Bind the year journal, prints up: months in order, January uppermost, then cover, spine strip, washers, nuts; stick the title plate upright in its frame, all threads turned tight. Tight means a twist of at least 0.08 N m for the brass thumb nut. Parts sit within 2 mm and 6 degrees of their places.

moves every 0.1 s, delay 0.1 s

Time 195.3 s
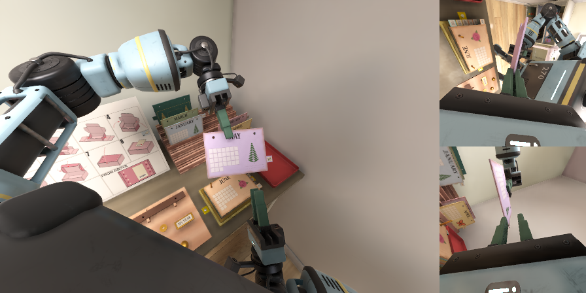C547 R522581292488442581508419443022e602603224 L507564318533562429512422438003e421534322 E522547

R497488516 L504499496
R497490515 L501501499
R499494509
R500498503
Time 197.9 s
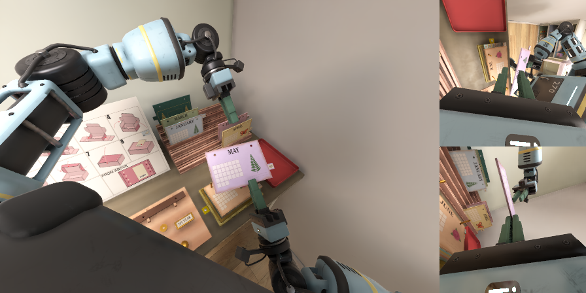C547 R520587302469463587509407464003e609595227 L510566339541577450521439424022e425530322 E522547

R500524504486489495500e515482499 L503516526517490501500e492493498
R500524504486489495500 L502517525517490501500e493494498
R501523504486490494500 L502516525517491501500e494496498
R501524503488491495500 L502516526517491501500e497496499
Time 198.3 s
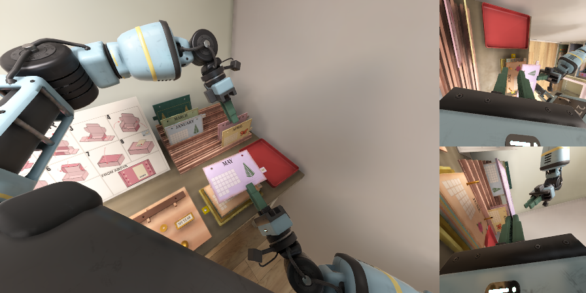C547 R520598304452484586505401485003e616587227 L511574350544587478534461415022e422528321 E522547

R501525502491493496500 L502515526517491501500e496495498
R500522501494496498500 L502515526517491501500e499496499
R500516501497498499500 L502515526517491500500e501497500
R499511500 L502519524515492500500
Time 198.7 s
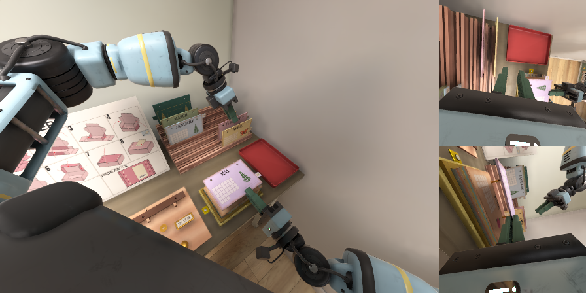C547 R521607305443499582500400499003e618584227 L512580362543590506547484413022e421526321 E522547

R500508500 L501523520513493501500
R500505500 L501525514510494501500
R500502500 L501520507
L500513502502499500500
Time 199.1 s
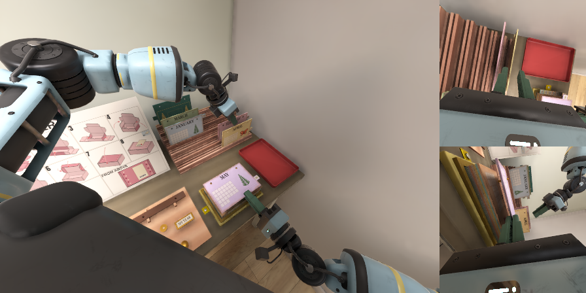C547 R521611305442500581500400500003e617585227 L512590370540587528556501417022e422527321 E522547

L499506501
hold
hold
R500501500498500499500 L500508501
